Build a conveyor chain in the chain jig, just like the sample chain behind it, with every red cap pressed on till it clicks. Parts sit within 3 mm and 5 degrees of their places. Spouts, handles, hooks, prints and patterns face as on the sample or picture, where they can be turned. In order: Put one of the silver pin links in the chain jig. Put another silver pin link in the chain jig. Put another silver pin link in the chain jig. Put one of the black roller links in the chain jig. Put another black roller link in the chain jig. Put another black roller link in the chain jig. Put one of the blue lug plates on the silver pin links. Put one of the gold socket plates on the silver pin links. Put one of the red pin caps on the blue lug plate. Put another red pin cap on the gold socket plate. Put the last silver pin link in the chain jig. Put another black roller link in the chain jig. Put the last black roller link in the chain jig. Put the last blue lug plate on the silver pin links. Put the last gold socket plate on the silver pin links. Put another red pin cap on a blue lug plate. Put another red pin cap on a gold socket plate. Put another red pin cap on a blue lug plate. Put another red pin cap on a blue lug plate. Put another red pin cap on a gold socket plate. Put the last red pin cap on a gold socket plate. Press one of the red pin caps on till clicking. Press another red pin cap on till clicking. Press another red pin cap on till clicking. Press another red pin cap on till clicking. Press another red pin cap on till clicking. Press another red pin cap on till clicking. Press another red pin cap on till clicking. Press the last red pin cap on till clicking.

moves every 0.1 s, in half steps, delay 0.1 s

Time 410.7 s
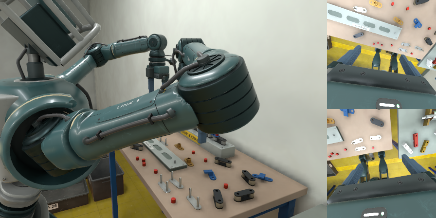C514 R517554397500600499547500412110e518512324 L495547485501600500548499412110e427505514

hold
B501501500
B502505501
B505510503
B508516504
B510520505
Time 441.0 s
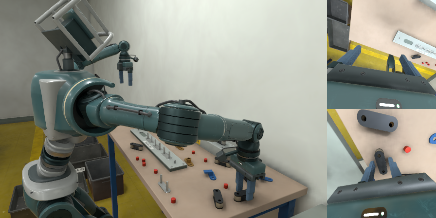C514 R565613414500600501466500594037e509537370 L444549596500600500556500417110e374518589

hold
R500500500
hold
R500500500500500500463
hold
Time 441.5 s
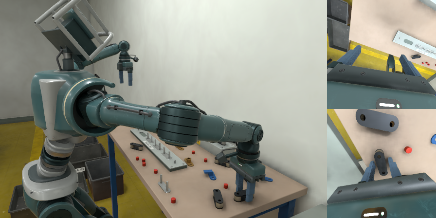C514 R565614415500600501466499594034e509537370 L444549596500600500556500417110e374518589

hold
hold
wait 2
R500496500
R500476502
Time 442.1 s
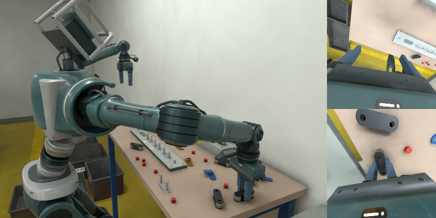C514 R565614415500600501466499594023e509537370 L444549596500600500556500417110e374519589

R495450508500496500500
R476432526498478500500
R456428546498456500500
R439442565500442500500
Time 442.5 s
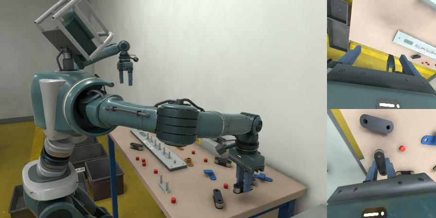C514 R562603418500600500456500590023e507536368 L444549596500600500556500417110e374518589

R428464576500438502500
R424482581500436502500
R422490581500434502500
R423496583500434500500e523480530
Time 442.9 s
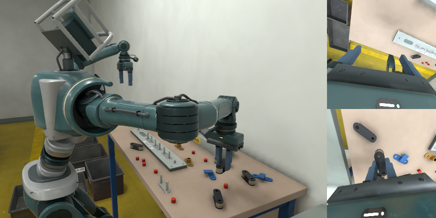C514 R547596434500600500421500561023e509534371 L444549596500600500556500417110e374518589

R423500583500436500500e527476538
R423500583500436502500e532476549
R421502583500436502500e535478559
R423502583502436502500e533476563
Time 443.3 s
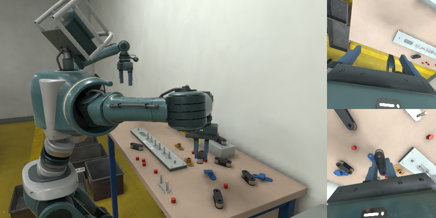C514 R531596451500600499402500518023e516529381 L444549596500600500556500417110e374518589

R422502581502438502500
R428502574500442502500
R435504568500448502500
R454508550502460502500
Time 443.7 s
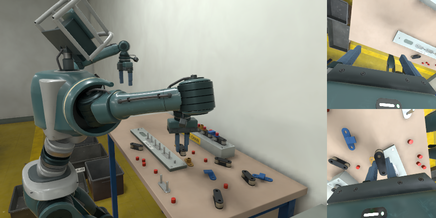C514 R515596468499600499403499474023e523525397 L444549596500600500556500417110e374518589

R471510533502472500500
R485510515500486500500
R496508504
R502504500
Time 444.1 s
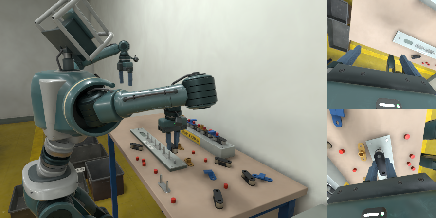C514 R510598474499600499409499458023e524525403 L444549596500600500556500417110e374518589

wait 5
R500500500
hold
hold
R500506498
R498512498502500500500
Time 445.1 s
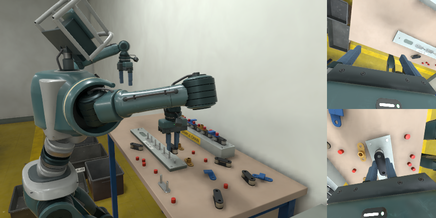C514 R510599474499600500409499458023e524526403 L444549596500600500556500417110e374518589

R498514498
R500514500
R500516500
R500518500
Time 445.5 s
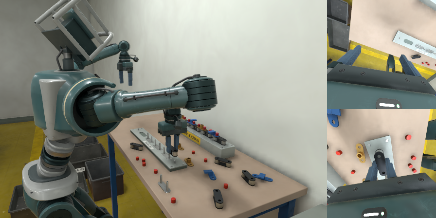C514 R510602473499600500409499458023e525527403 L444549596500600500556500417110e374518589

R500520500
R500520500
R498518500e501500510
R500516502
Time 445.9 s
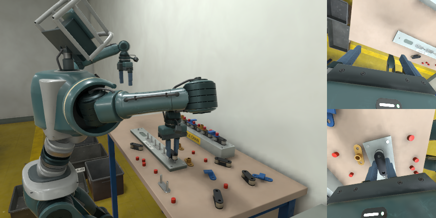C514 R510606473499600500409499458023e525529404 L444549596500600500556500417110e374519589

R500516500
R500518500
R500512500
hold
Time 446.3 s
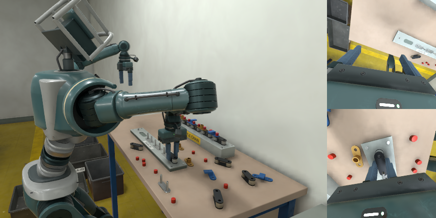C514 R510610473499600500409499458023e525530405 L444549596500600500556500417110e374519589

hold
R500502500500500500515
hold
hold
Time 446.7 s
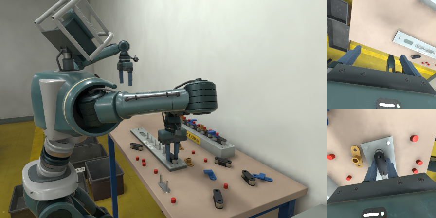C514 R510610473499600500409499458035e525530405 L444549596500600500556500417110e374519589

hold
R500488500
R502468500
R523460490500502500500
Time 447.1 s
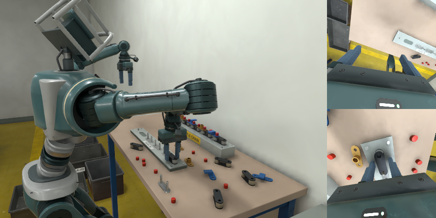C514 R510607473499600500409500458038e525529404 L444549596500600500556500417110e374519589

R556468473500506500500
R583482461498508500500
R593490456498510500500
R593496456500510498500
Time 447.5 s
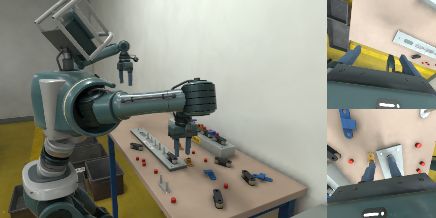C514 R525602466499600500407499463038e522529394 L444549596500600500556500417110e374519589

R593498456500510498500e487502465
R593500456498510498500
R593500458498512498500
R591502456500512500500
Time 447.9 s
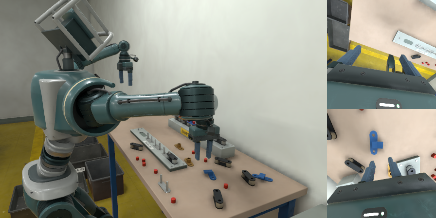C514 R544602457499600500404499470038e520530389 L444549596500600500556500417110e374518589

R591500456500510500500
R591500458500510498500
R591502458500510498500
R587506461498510498500
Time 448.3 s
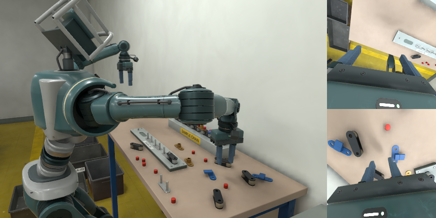C514 R561602449499600500403499477038e520532388 L444549596500600500556500417110e374518589

R579506463498510498500e510500523
R564508471500508498500
R544510480500504498500
R525514488500502500500
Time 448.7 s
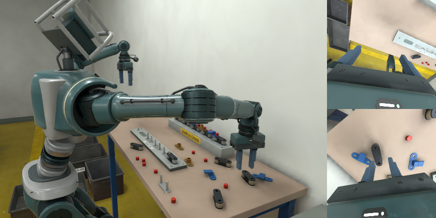C514 R577604442500600500401500483038e523533393 L444549596500600500556500417110e374518589

R510512495
R502508500
hold
hold
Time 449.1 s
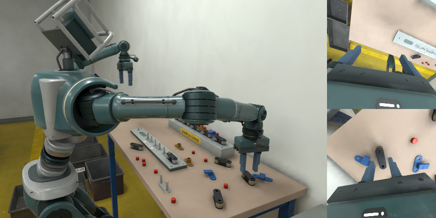C514 R578606441500600500401500484038e523534394 L444549596500600500556500417110e374518589

hold
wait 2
R500512498500502500500
R500524496
R502530496500502500500
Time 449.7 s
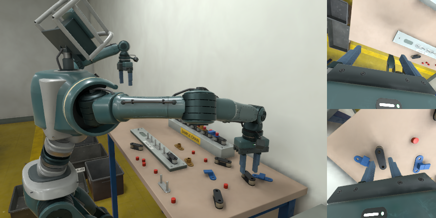C514 R578608441500600500401500484038e523535394 L444549596500600500556500417110e374518589

R502530500
R500524502
R498516500
R500506500
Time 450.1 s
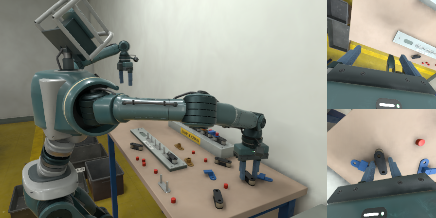C514 R578613441500600500401500485038e523537395 L444549596500600500556500417110e374518589

hold
hold
R500500500500500500462
hold
hold
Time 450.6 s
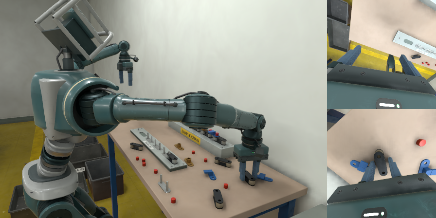C514 R578613441500600500401500485028e523537395 L444549596500600500556500417110e374518589

hold
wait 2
R500496500
R498478500
R494454504
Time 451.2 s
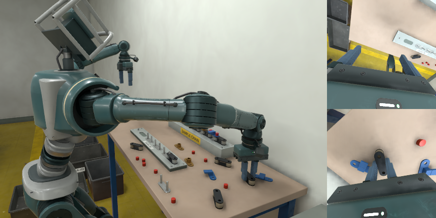C514 R578613441500600500401500485023e523536395 L444549596500600500556500417110e374518589

R475434518500496500500
R455428534500494500500
R436440548500492500500e491472487
R424460553500492500500e493476493
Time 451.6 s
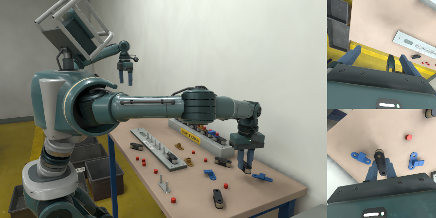C514 R572600446500600500402500482023e521531391 L444549596500600500556500417110e374518589

R416478557500492502500e498482502
R415488559500492502500e501486508
R413496562500492500500e505490518
R415498559500492500500e506488520
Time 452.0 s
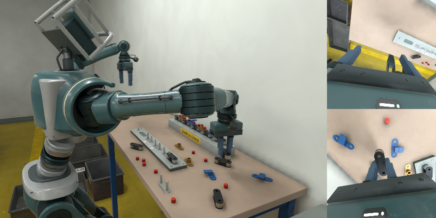C514 R554596458500600500403500476023e521528393 L444549596500600500556500417110e374518589

R413500560500492502500
R415500559500492502500
R415500561500490500500
R415500559500490500500
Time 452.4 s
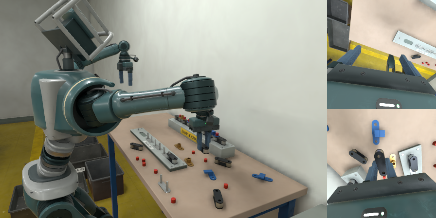C514 R536595470500600499404500470023e524525400 L444549596500600500556500417110e374518589

R413500560500492502500e509482559
R413500560500492502500
R415500559500492500500
R415502559502492500500
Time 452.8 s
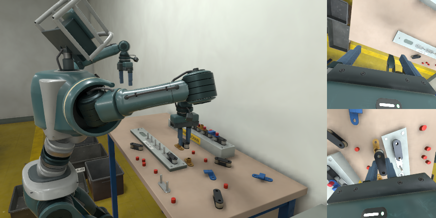C514 R518596483500600499407500464023e525522414 L444549596500600500556500417110e374518589

R420504555502492502500
R430504548500492502500
R449508534
R466510523500496500500
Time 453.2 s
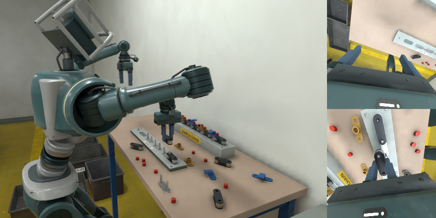C514 R502596494501600499409500459023e525522427 L444549596500600500556500417110e374518589

R485510511
R496508504
hold
hold
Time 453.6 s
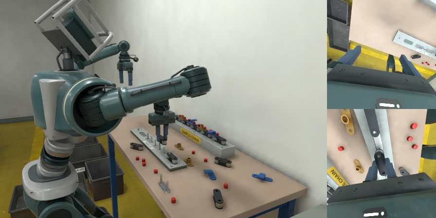C514 R500599496501600499409500458023e525523430 L444549596500600500556500417110e374518589

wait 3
R500500500
hold
hold
R500504500504502502500
R498510500506502503500
R500514498
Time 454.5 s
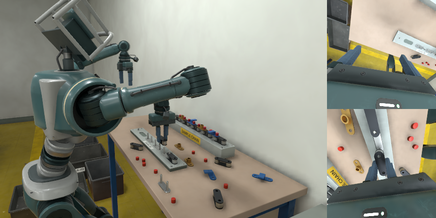C514 R500599496500600501409500459023e525524429 L444549596500600500556500417110e374518589

R500516498
R500518500502500500500e500502502
R498520502
R500524500
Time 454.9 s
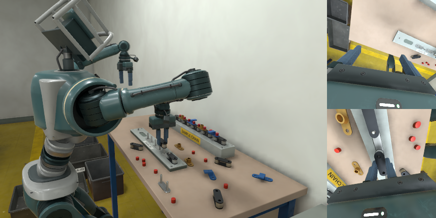C514 R500603496499600502409500459023e526525429 L444549596500600500556500417110e374518589

R500528500
R500528500
R500524500
R500514500
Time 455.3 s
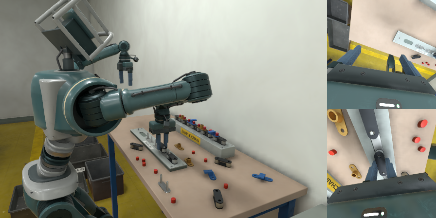C514 R500609496499600502409500459023e526528430 L444549596500600500556500417110e374518589

hold
hold
R500502500500500500515
hold
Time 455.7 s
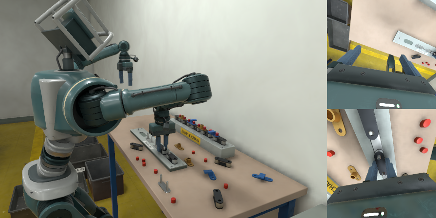C514 R500610496500600502409500459023e526528430 L444549596500600500556500417110e374518589

hold
hold
R500486500
R502464500
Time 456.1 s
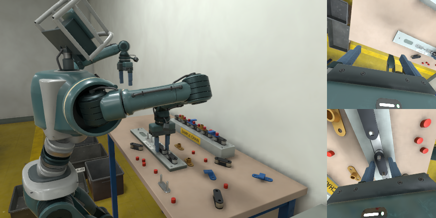C514 R500610496500600502409500459038e526528430 L444549596500600500556500417110e374518589

R523452490500496500500
R558456477500488500500
R588468467500482500500
R599482462498480500500
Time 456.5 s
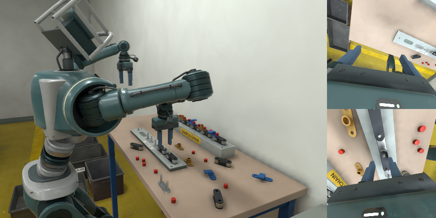C514 R505602494499600502410500456038e526525424 L444549596500600500556500417110e374518589

R601492461498478498500e498502450
R603496461498478498500
R603498461498478498500
R601502461498478498500
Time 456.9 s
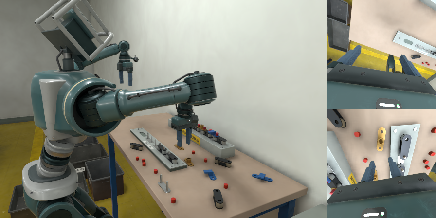C514 R529599485499600501419500441038e526527411 L444549596500600500556500417110e374519589

R603504461498478498500
R603504461498478498500
R597510464498478498500
R586516467500480498500
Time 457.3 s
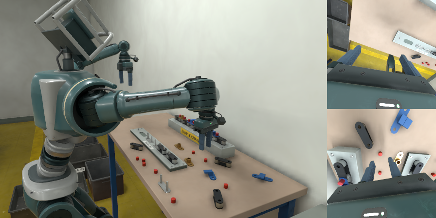C514 R550600476499600500430499429038e526530408 L444549596500600500556500417110e374519589

R568520474500484498500
R545524484500488498500
R522522494
R508516497e500498504
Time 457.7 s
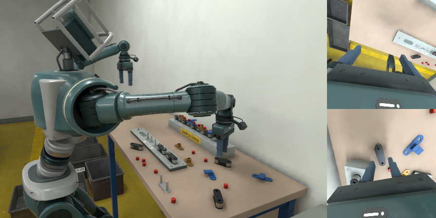C514 R562604472499600500438500422038e527533409 L444549596500600500556500417110e374519589

R500508500500498500500e500496504
hold
hold
R500500500
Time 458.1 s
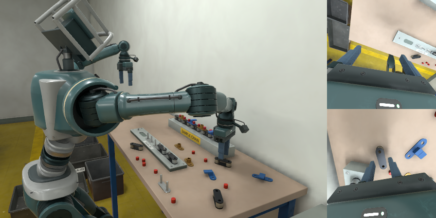C514 R563606472499600500439500421038e527533409 L444549596500600500556500417110e374519589

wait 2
R500512498
R500524498500502500500
R502530498
R500530500
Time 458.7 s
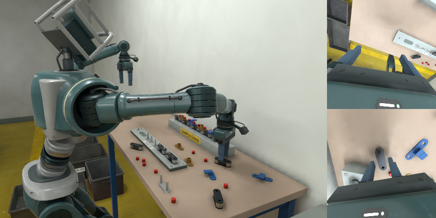C514 R563609471499600500438500422038e527535409 L444549596500600500556500417110e374519589

R500524500
R500516500
R500508500
hold
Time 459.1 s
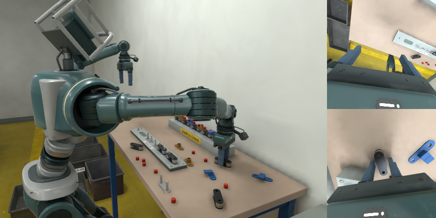C514 R563613471499600500438500422038e527536410 L444549596500600500556500417110e374519589

hold
R500500500500500500462
hold
hold
hold
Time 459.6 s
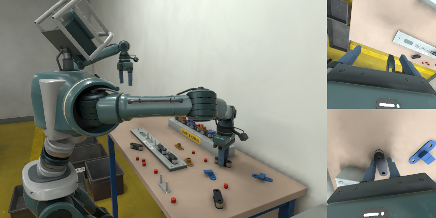C514 R563613471500600500438500422024e527536410 L444549596500600500556500417110e374519589

hold
hold
R498496502
R498476502
R495452506
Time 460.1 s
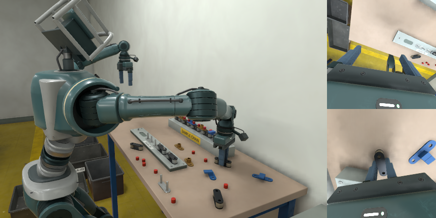C514 R563613471499600500438499422023e527536410 L444549596500600500556500417110e374519589

R473434518500506500500
R451430532500512500500
R429442544500514500500
R418462551500514500500e498468518
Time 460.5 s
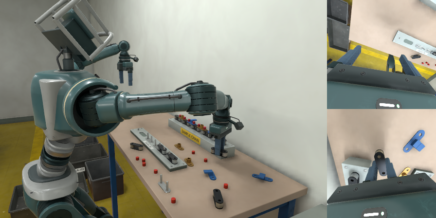C514 R556600476500600500434500425023e526529410 L444549596500600500556500417110e374519589

R412480556498516500500
R411488558500516500500
R409494558500516502500
R410498556500516502500
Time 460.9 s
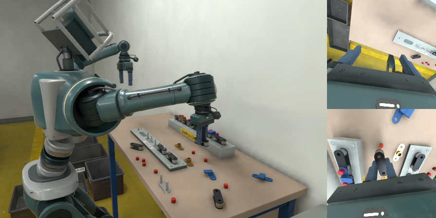C514 R537596488501600499426500433023e526525417 L444549596500600500556500417110e374518589

R408502556500518502500
R409502558500518500500e495488561
R409500558500516500500e490482569
R411498558500516500500
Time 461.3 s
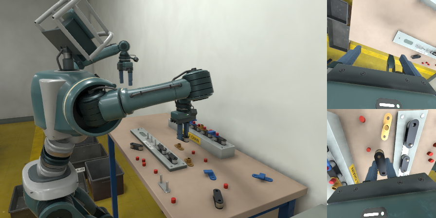C514 R518596500500600499418500443023e525523430 L444549596500600500556500417110e374518589

R410500556500516502500
R410502556502516502500
R416504551500516500500
R426506546500514500500
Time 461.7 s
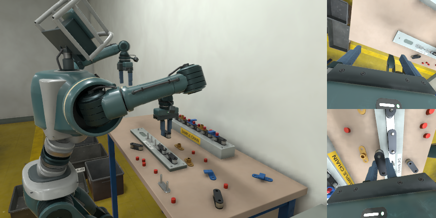C514 R500596512500600499412500453023e521521446 L444549596500600500556500417110e374518589

R445508535500510500500
R466510523500506500500
R485508511
R496508504
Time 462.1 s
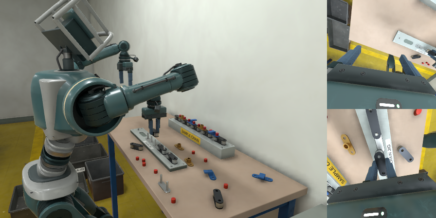C514 R490598518501600498409500459023e518522454 L444549596500600500556500417110e374518589

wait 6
R500500500
hold
hold
R500506500502502502500
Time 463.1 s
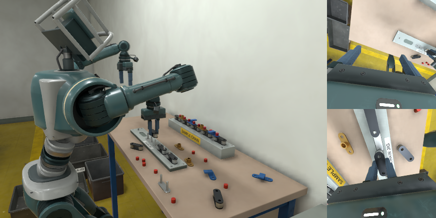C514 R490599519501600499409500459023e518523454 L444549596500600500556500417110e374518589

R498510498
R500514498
R500516500
R500518500
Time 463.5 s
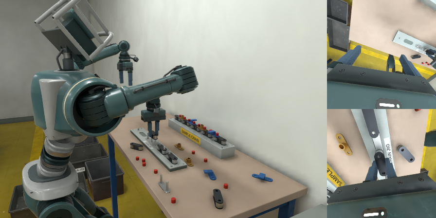C514 R489602518500600499409499460023e518524454 L444549596500600500556500417110e374518589

R500518500
R500524500
R500530500
R500530500
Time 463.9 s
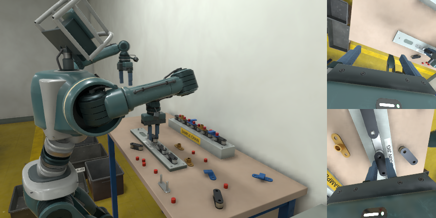C514 R489607518500600499409500460023e519527455 L444549596500600500556500417110e374518589

R500522500e498502504
R498512500e498502504
Re500500500
hold
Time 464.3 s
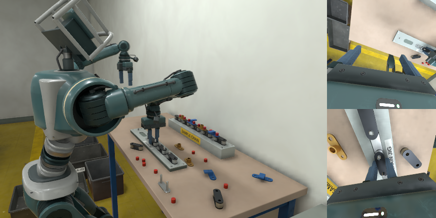C514 R489610518500600500409500460023e518528456 L444549596500600500556500417110e374518589

hold
R500502500500500500523
hold
hold
hold
